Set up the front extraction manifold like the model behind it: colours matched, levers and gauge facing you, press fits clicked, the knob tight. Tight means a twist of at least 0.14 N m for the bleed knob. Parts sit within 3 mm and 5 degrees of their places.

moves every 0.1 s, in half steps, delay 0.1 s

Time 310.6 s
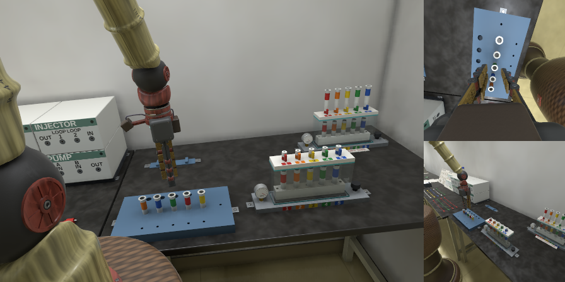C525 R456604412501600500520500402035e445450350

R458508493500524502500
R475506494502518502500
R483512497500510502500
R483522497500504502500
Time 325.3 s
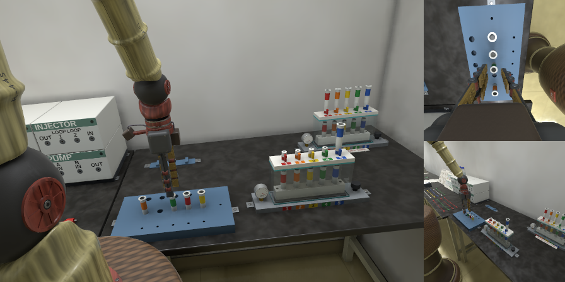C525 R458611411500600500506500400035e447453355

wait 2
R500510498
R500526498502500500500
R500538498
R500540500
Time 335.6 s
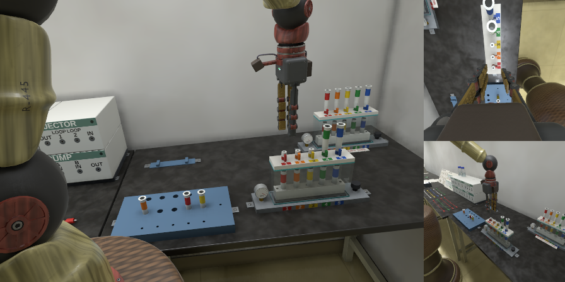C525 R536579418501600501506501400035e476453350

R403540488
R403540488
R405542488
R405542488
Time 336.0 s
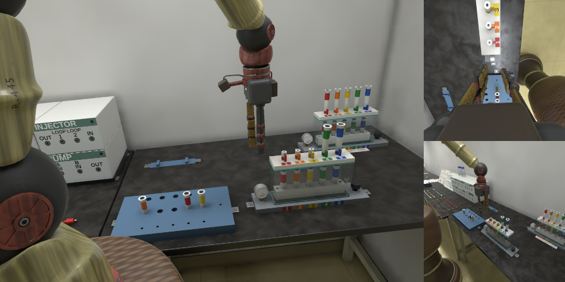C525 R516588416501600501506501400035e468451350

R405542488
R405540488500498502500
R407540488
R413538489500500502500
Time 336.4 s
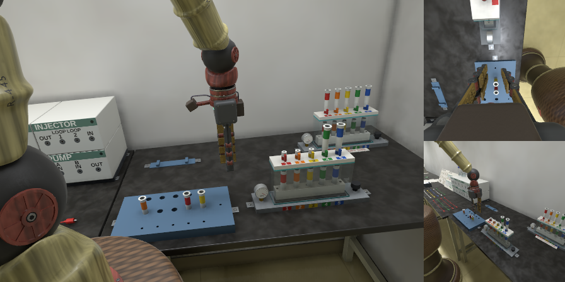C525 R495598414501600500507500400035e460452351

R423536489
R444534493
R464534494
R483528497
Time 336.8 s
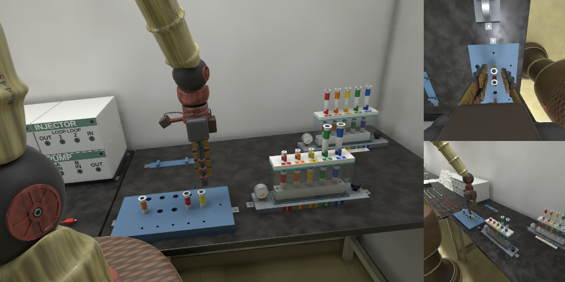C525 R481607412501600500507500400035e457454354

R493518497500500502500
hold
R499500496
hold
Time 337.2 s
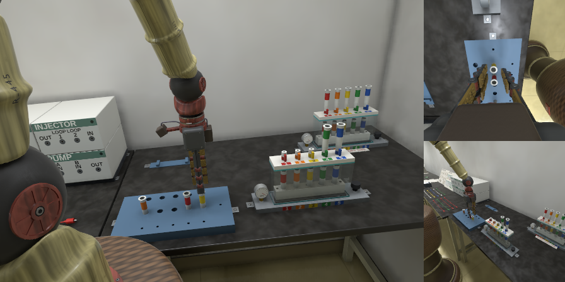C525 R479611412500600500507500400035e457455356

hold
hold
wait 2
R498510500
R498526502
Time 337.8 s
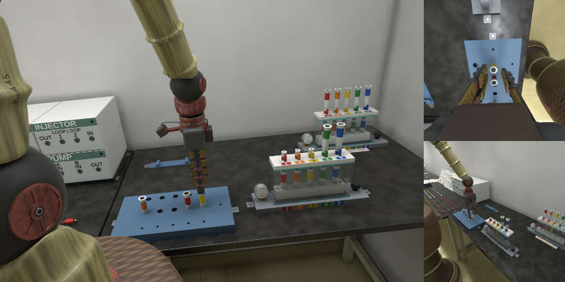C525 R479611412500600500507500400035e458456357

R498538502
R500538500502502500500
R499532496
R499520496
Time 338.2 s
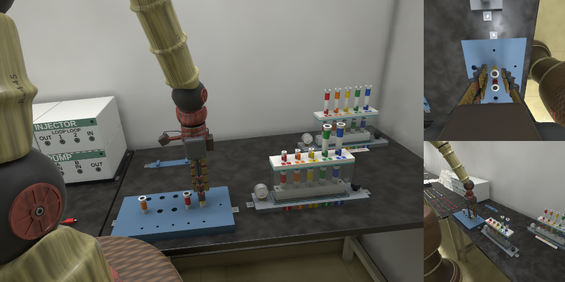C525 R479620413499600500506500400035e460461362

hold
R498498498
hold
R500498498500500500472
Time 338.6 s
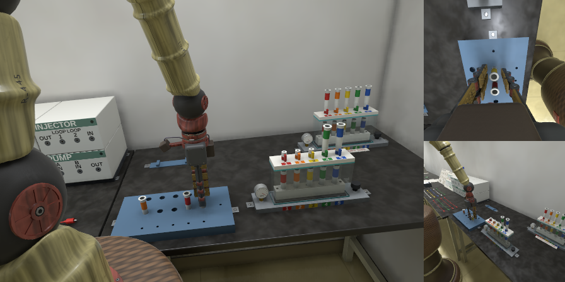C525 R479622412500600501506501400035e460462363

hold
hold
hold
hold
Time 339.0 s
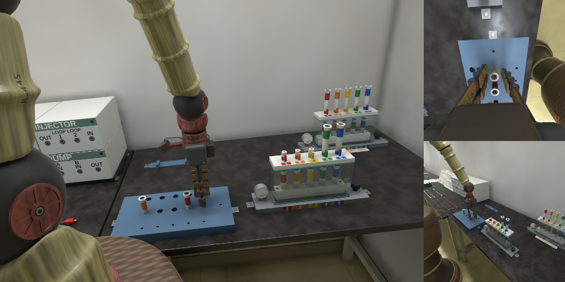C525 R479622413499600500506500400032e460462363

hold
hold
hold
hold
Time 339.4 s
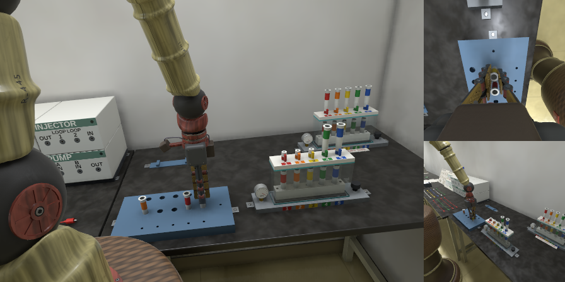C525 R479622413499600500506500400014e460462363

hold
hold
hold
R498480498
R500458498
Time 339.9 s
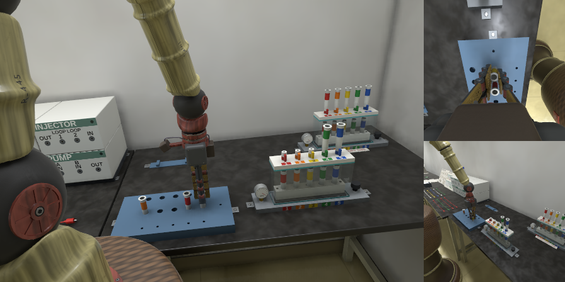C525 R479621413499600501506501400014e460461362

R502428498
R503408495
R520398499
R538400500
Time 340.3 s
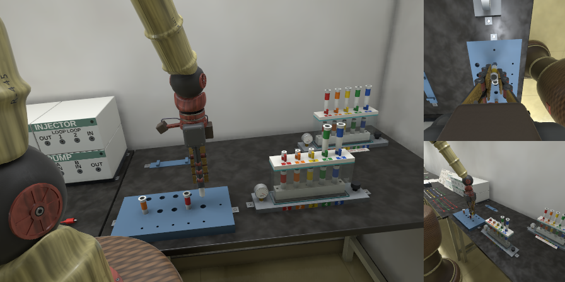C525 R481603413500600501506501400014e456452351

R563414503
R582428506
R595444508
R599454507
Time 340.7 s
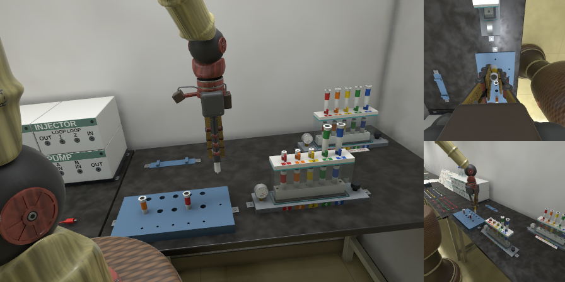C525 R498587415499600501506501400014e460448346

R601458507
R600458505
R600456505
R600458505
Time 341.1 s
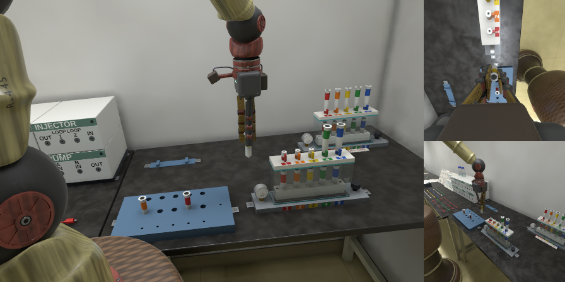C525 R520579417498600501506501400014e469449347

R601458507
R601458507
R599458507
R592464507
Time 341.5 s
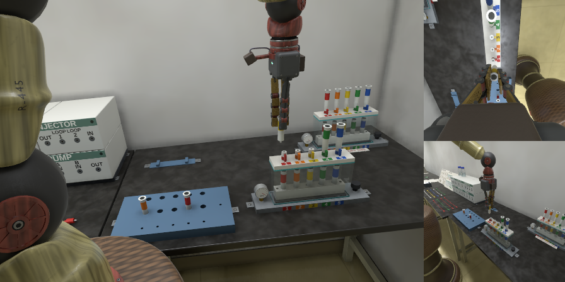C525 R542570419498600500506501400014e479453350

R582484504
R565506503
R543530503501500496500
R522542500
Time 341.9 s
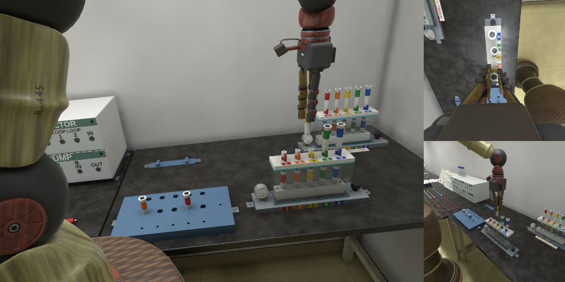C525 R557571421499600500506501400014e488459354

R506538497
R499522496
R497508496
hold
